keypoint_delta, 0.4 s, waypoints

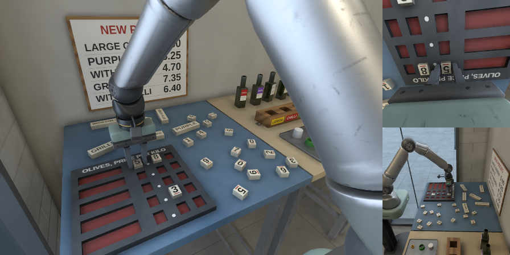R -146 385 462, 0 100 0, -89 1 -45, 30. Base. Camera 413, 1 50 86, 100 -2 0

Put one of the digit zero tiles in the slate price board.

R500489500500500500500500500
